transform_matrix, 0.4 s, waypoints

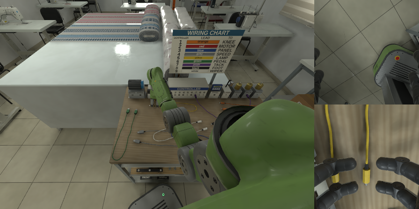R 603 -316 37, 0 0 -100, -82 58 0, 24, tips 19 -20 131, 18 20 131, -18 20 131, -18 -20 131. L 299 499 26, 0 0 -100, 38 -93 0, 126, tips 18 74 147, 18 -74 147, -18 -74 147, -18 74 147. Base. Head -30 50. Camera 100 -38 707, 56 -32 -76, -50 -87 0
right matrix: -0.576 -0.818 0.001 0.603 -0.818 0.576 -0.001 -0.316 0.000 -0.002 -1.000 0.037; gripper: 0.024; thumb: 0.019 -0.020 0.131; index: 0.018 0.020 0.131; middle: -0.018 0.020 0.131; ring: -0.018 -0.020 0.131
left matrix: 0.926 0.378 -0.004 0.299 0.378 -0.926 0.002 0.499 -0.003 -0.003 -1.000 0.026; gripper: 0.126; thumb: 0.018 0.074 0.147; index: 0.018 -0.074 0.147; middle: -0.018 -0.074 0.147; ring: -0.018 0.074 0.147
base: 0.000 0.000 0.000
head: -0.524 0.868

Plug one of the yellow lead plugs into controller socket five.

right matrix: -0.622 -0.783 0.001 0.601 -0.783 0.622 0.001 -0.318 -0.001 0.000 -1.000 -0.003
